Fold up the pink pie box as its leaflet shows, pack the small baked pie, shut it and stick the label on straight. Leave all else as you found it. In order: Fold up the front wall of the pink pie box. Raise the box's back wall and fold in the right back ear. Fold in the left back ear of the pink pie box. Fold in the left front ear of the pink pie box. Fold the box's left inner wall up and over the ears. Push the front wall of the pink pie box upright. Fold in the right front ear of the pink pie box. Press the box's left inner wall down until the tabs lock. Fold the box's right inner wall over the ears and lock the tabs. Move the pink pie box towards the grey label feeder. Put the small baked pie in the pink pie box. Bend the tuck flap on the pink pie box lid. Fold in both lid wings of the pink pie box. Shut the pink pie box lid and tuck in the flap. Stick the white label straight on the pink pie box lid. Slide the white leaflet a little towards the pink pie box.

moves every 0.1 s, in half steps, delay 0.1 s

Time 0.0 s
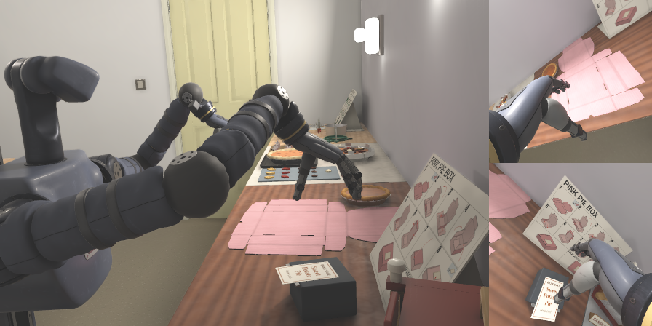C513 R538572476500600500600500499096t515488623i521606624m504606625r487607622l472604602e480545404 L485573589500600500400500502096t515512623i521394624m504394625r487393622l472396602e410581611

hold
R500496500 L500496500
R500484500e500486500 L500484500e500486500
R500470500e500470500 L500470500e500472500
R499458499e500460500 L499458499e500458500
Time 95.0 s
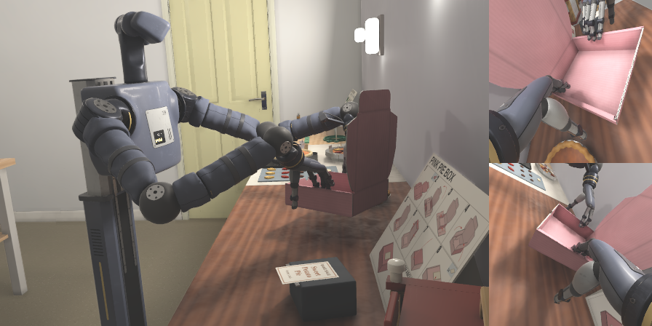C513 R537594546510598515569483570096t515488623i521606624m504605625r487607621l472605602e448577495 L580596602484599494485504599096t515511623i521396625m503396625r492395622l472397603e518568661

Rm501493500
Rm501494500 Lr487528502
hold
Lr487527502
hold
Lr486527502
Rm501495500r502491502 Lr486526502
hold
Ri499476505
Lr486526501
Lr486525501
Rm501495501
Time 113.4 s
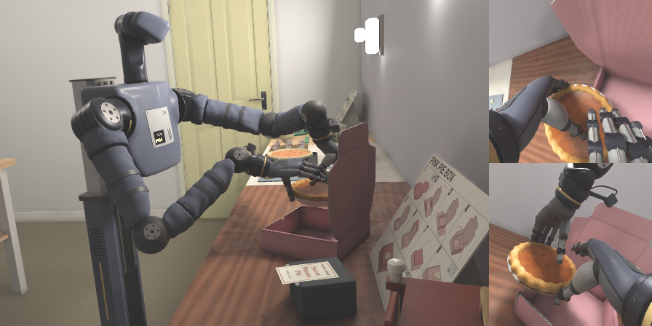C513 R540593561557581514581447475096t515485622i521606624m504606625r488607622l472605602e435604519 L557596572470595490410469470096t515511623i521394624m504396626r487396622l472397603e521558646

R483498427500526497500e467514500 L467506404499524501500r501501500
R486498433501524496500 L468504411499522501500m500500499
R489500441501522496500 L470504420500520503500
R493500452500518497500 L472506436500518503500
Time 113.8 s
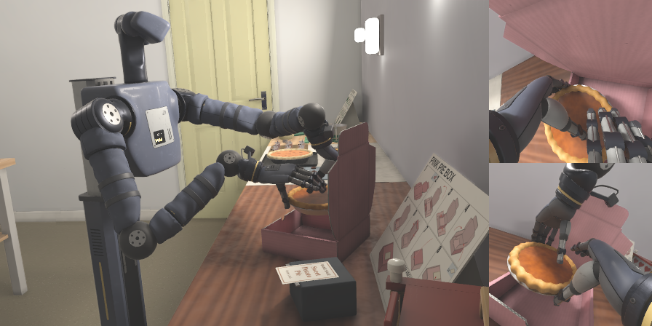C513 R535594546558581505577447463096t515485622i521606624m504606625r488607622l472605602e427607517 L554596553469595495406469484096t515511623i521394624m504396625r488396622l472397603e519555629

R496500461498516496500t510524506 L474506449499514501500m501500500r500501500
R499498472500512494500 L477504463499510501500
R502502483501508496500t509525506 L481508477m500500501r500500501
R505520491 L483528486500504503500m500500501
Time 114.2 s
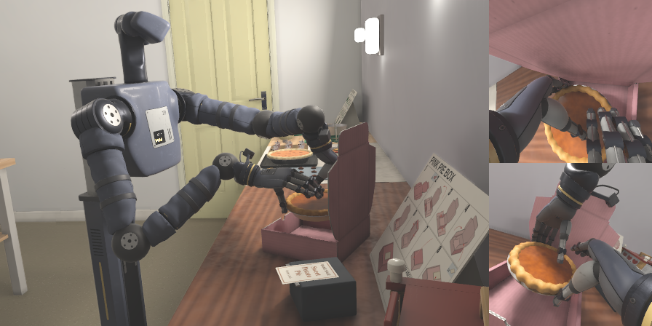C513 R532595538559581501573447457096t516484621i521606624m504606625r488607622l472605602e423608516 L552597544469595497405469492096t515511623i521394624m504395625r487395621l472397603e515553620

R508542497e483508509 L486550492
R510550498e481510509 L486558495
R508550497t508524505e481512515 L486558495
R507550498t508523505e481512518 L483558495i498520505r501501500
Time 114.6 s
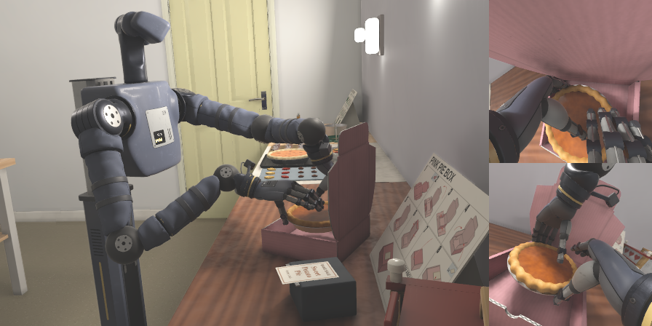C513 R532604538558581501573447457096t516485622i521606624m504606625r488607622l472605602e419609516 L552606544469595498405469492096t515511623i521394624m504395626r487395622l472397603e514557619

R508548500e484510518 L483554495
R508536500t508522505e491508516 L484544496r500501499
R508524500t508523505e495506514 L486534495
R508520500e498506514 L484528494e497506500
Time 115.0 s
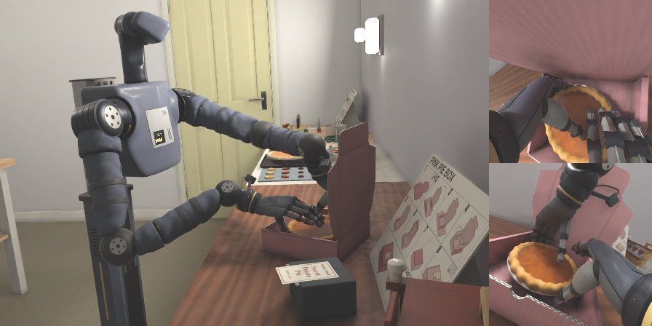C513 R532614538559581500573447457096t515486622i521606624m504606625r488607622l472605602e414611518 L552616544469595498405469492096t515511623i521394624m504395626r487395622l472397603e512562619

R506516500t508524505e496506513 L487524496
R497506497e490504507 L500514497e501492496
R487500496t507524505e485504505 L510508498e503480491
R481498496t506520504e480504504 L517508499r500499500e502478489
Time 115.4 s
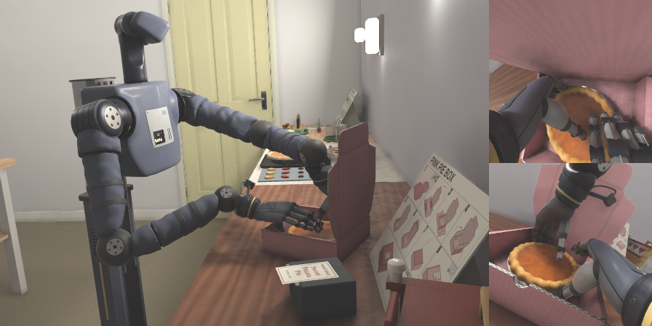C513 R531617538559581500573447457096t518493624i521606624m504606625r488607622l472605602e412611518 L553619544469595498405469492096t515511623i520399626m504395626r487395621l472397603e512561618

R481494496t504514503e483502501 L520500499e502476489
R489482498t502506501e494500497 L511486500i500506501e505474494
R496470499t500499500e507498495 L504470498499500501500i501500500
R499462501t498495499e513496495 L501462501i501496499
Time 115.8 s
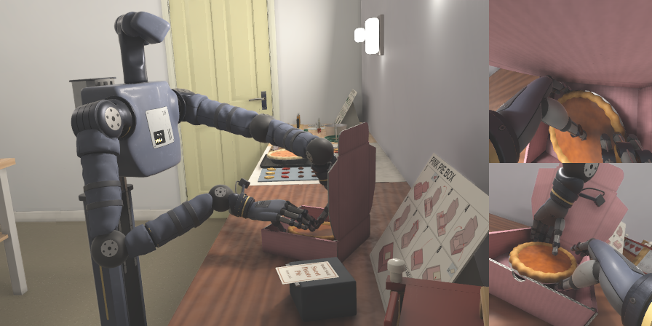C513 R528615537560580500572446456086t521505627i521606624m504606625r488607622l472605602e409612518 L556618544468595498406468493093t515511623i520410628m504395626r487394621l472397603e513556616

R500460500t497492498e517494494 L500460503i501494498
R504450501t497491498e525492493 L496452502i501490498
R508442500t497490497e535490492 L491442497i501490498
R510438501t497491498e539490493 L489438498i500493498
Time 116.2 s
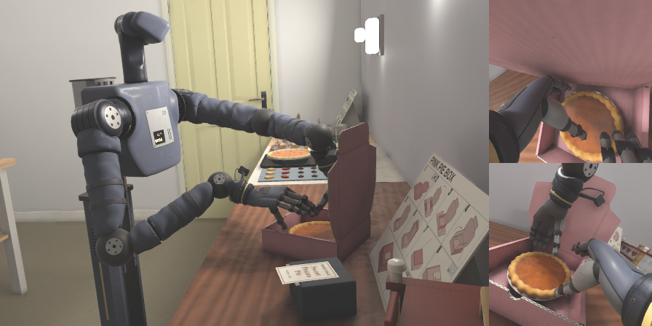C513 R528605537560580500572446456096t518495625i521606624m504606625r488607622l472605602e413611516 L556608544468595497406468493096t515511623i521400626m504395626r487394621l472397603e515551618

R510444501t498494498e538490494 L490442499
R504466501 L494466500
L499490501
R500500500
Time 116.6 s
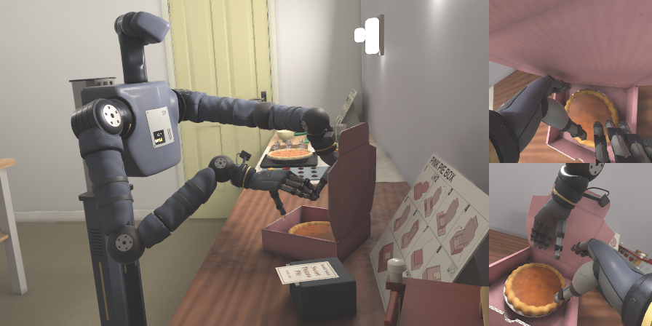C513 R530595537560580500572446456096t515488623i521606624m504606625r488607622l472605602e420609515 L554598543468595497406468493096t515511623i521399626m504395626r487394621l472397603e516546619

hold
R504498501497502497500t500510501i500496501m500495500r500495500l500496502 L497490500500502497500t500492501i500501500m500504500r500506500l500503502
R513486507491504492500t500517501i500488501m500488500r500488500l500491505 L494450500495512490500t500485501i500508500m500511500r500513500l500509504
R524474512484504485500t500515501i500486501m500488500r500488500 L492410503489520482500t500486500m500511499r500513500l500509504
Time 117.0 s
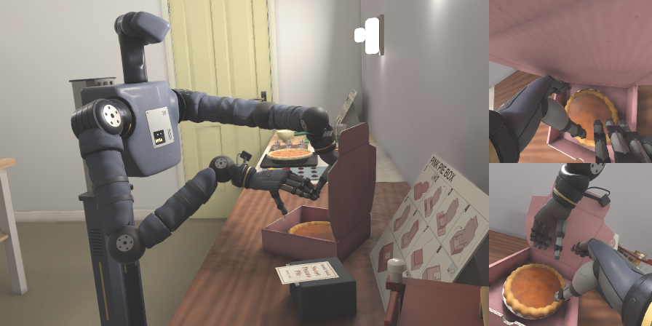C513 R531595537561579498571444456093t515494624i521602625m504603625r488603622l472602604e420609515 L554596543469595498405469495091t515506624i521402627m504398626r487399621l472399604e517546619

R530470514481504482500t500513500i500489500m500488500r500489500l500494503 L489392506488522478500t500489500i501506499m500511500r500513500l501507503
R530472514481504482500t500514500i500489500m500488500r500488500l501491503 L489394506491524478500t500488500i500507499m500512500r500513500l501509503e516456545
R530470512479506481500t500513500i500489500m500488500r500488500l501489502 L489394503491524478500t500493500i500509499m500512500r500513500l500511502e513450539
R530470512479506481500t500512500i500489500m500488500r500488500l500489501 L489394503489524479500t500495500i500510500m500512500r500505500l500508501e510454539
